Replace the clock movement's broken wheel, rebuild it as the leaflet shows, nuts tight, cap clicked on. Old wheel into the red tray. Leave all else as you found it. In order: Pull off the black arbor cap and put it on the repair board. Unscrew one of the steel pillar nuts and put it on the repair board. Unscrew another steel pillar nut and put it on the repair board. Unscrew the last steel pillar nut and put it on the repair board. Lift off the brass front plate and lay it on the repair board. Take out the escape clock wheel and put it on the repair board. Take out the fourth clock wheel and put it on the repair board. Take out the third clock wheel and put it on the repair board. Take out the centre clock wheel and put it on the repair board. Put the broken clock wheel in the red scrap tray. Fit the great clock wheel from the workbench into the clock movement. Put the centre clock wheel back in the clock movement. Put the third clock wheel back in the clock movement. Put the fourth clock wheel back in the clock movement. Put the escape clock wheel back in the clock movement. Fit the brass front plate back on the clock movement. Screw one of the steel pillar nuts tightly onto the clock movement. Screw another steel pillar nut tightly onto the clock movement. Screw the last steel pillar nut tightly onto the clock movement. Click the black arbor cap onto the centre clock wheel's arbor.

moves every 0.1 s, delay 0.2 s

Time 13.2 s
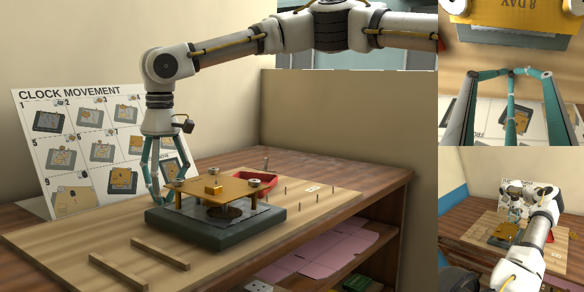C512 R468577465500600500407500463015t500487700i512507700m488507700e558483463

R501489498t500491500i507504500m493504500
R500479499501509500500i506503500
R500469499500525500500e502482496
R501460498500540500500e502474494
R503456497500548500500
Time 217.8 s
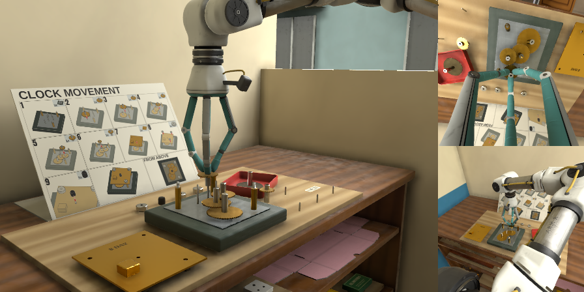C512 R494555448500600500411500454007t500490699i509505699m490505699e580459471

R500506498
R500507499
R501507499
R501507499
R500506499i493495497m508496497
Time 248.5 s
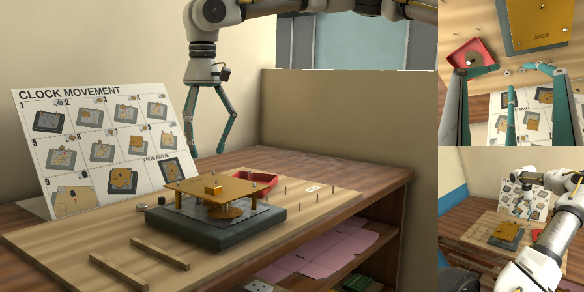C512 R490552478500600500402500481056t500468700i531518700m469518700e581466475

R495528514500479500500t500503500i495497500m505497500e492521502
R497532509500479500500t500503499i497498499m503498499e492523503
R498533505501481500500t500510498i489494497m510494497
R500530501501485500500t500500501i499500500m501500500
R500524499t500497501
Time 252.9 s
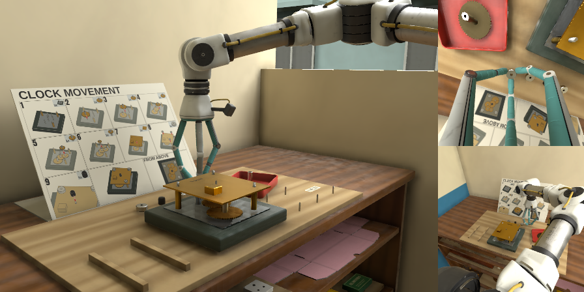C512 R487568485500600500431500428020t500485699i514509699m486508699e578477476

R508467485500462500500e508490502
R511473481500463499500e511492503
R513477477500463499500e514492504
R516482472500462500500e515492505
R519488467500460500500
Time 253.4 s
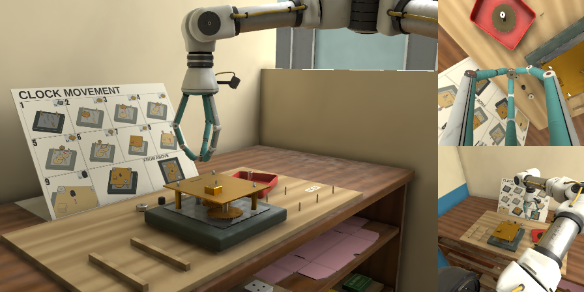C512 R490554481500600500479500402020t500485699i514509699m486508699e582471477

R523492461500454500500
R526496455500448499500e518501508
R528497451500443499500e518501508
R530499449500441499500e516500507
R530500448499440500500e516502507
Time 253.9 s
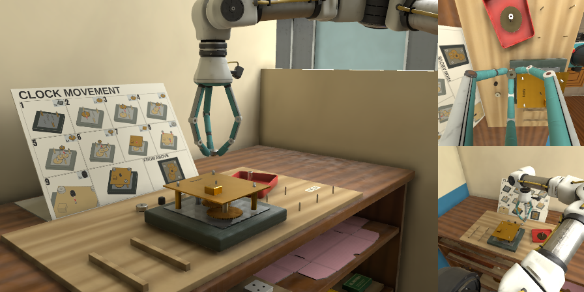C512 R498550466500600501541501409020t500485699i514509699m486508699e590469480

R530500448499439500500
R529500450499441500500
R528501452500444499500e505505503
R524505460500451499500e503507503
R519508468500460499500e501506502
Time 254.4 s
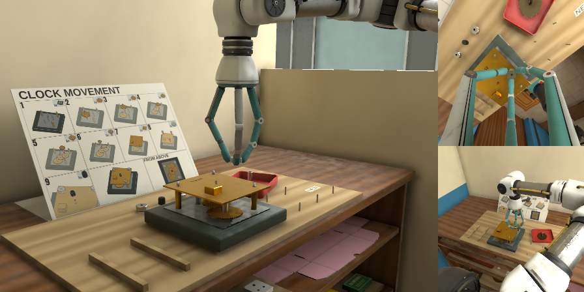C512 R510550446499600500596501470020t500485699i514509699m486508699e595470482

R512510480499474500500
R506510489m508497498
R502508495
hold
hold
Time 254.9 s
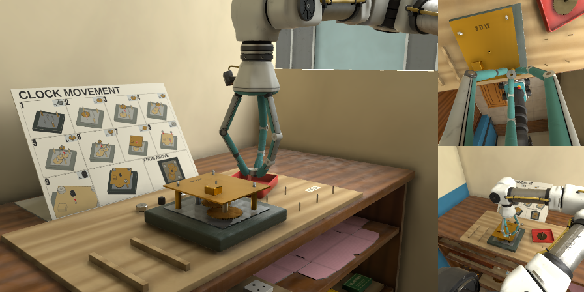C512 R517554436500600500599500514020t500485699i515509699m486509699e595473483

hold
hold
R500500498
R499502498
R499504498
R499505498
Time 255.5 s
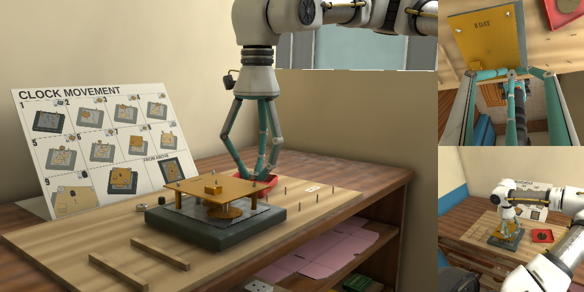C512 R517555436500600499599500515020t500485699i514509699m486509699e595473483

R500505499
R500505499
R500504499t500504499i492495497m507496498
Rt500503499i493496497m506497498
hold
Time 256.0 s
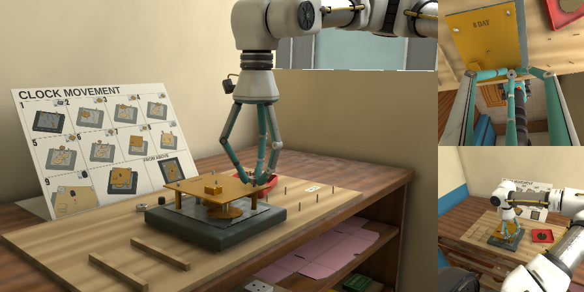C512 R516557436500600499599500515020t500485699i515509699m486509699e595474483

hold
R500500498501516500500m506496498
R500500499501534500500e501494499
R500499499500553500500
R500499499500564500500
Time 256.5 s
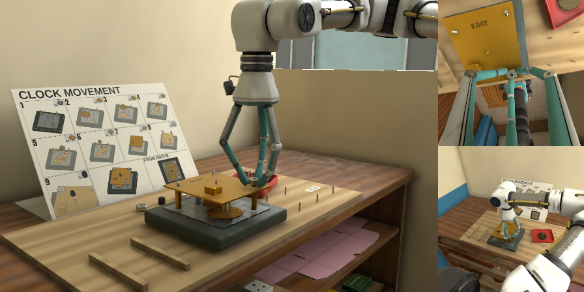C512 R516557436500600500600500501020t500485699i515509699m486509699e594474483

R500499499500570500500e502489498
R500499498500572500500
R500499498500573500500
R500499498500574500500t500504499i490497497m506496498e501490497
R501500499500574500500t500506499i489497497m507496498
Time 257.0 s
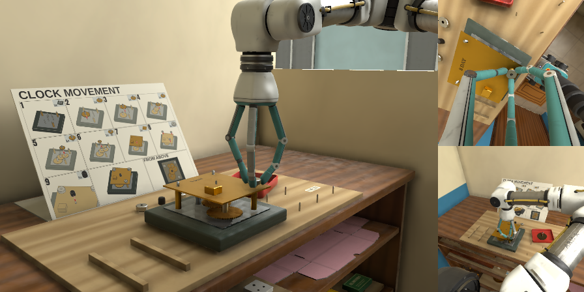C512 R516557436500600500559500419020t500484699i515508699m487508699e594470482

R501499498500574500500e502486496
R501499498500573500500t500505499m506496498
R500499498500573500500t500506498m507496497e501488496
R500499498500574500500m508496497e500488495
R500499498499574500500i491496497
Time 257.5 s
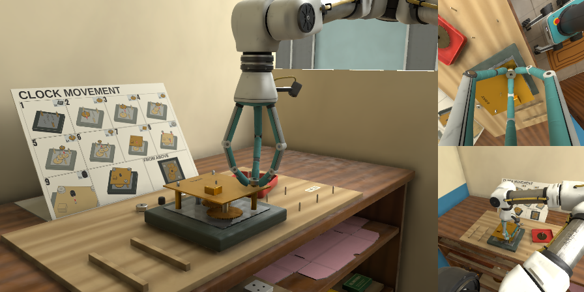C512 R517557436500600500461500408020t500484700i514508699m486507699e594465480

R500499498499574500500e501485494
R500499498500574500500
R500499498500574500500
R500499498500573500500e501486494
R500499498500573501500
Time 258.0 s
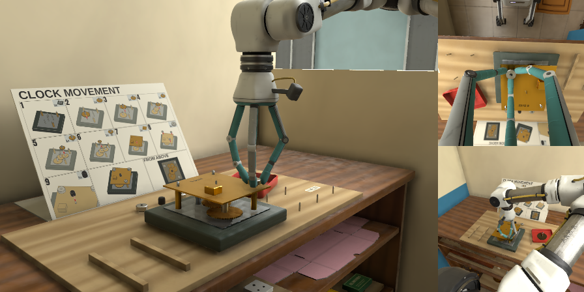C512 R517558436500600500401500487020t500484699i514508699m486507699e594459478

R500499498500573500500e500484492
R500499498500574500500
R499499498500574500500e499483490
R500499499500574500500
R500499499500574500500m510497497e499481488
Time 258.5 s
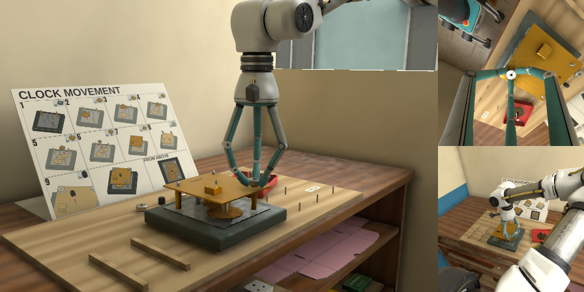C512 R517558436500600500438500578020t500484699i514509699m486508699e593452474

R500499499500574500500
R500499499501570500500e498479485
R499499499501550500500
R500499499501528500500
hold
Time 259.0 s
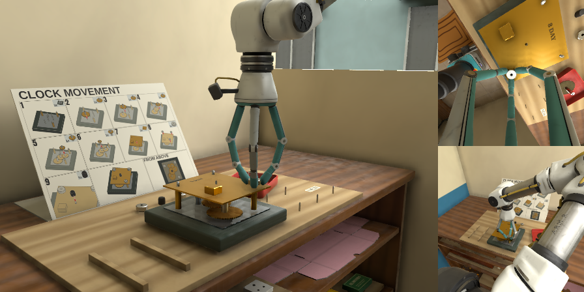C512 R517558436500600500530500595020t500485699i515508699m486509699e592444468

R500499499500503501500
hold
hold
Rm508495497
Rt500503500i495498499m504498499
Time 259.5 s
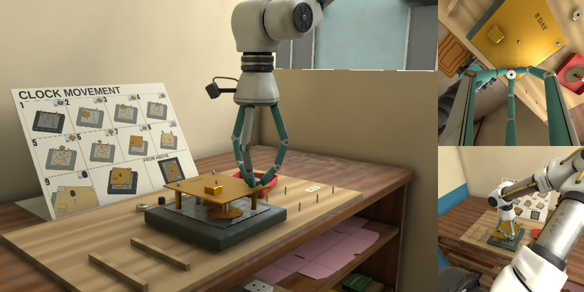C512 R517558436500600500539500592020t500484699i514508699m486509699e593443468

R500499499500498500500t500501500i500500501m500501500
R500499499500497500500t500499500i501500500m499501500
R500499499500495500500t500498500i501501500m499501500
R500500499500488500500t500498499i502501499m499501499
R500499499500477500500t500497500i503502500m498502500
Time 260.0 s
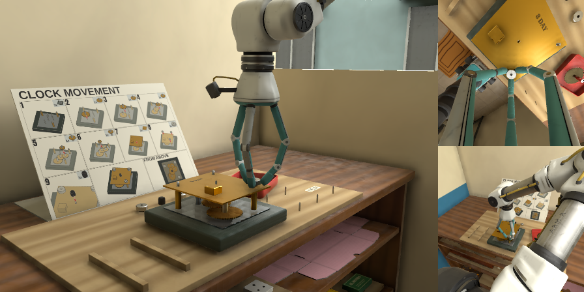C512 R517557436500600500536500593023t500483700i516509699m484509699e593444468

R500500499501461500500i502501500e501512509
R500500499501445500500t500498500
R500500498501434500500t500498500m499500500e502519513
R500499498500428500500i501500500m499500500
R500499498500426499500e504520514
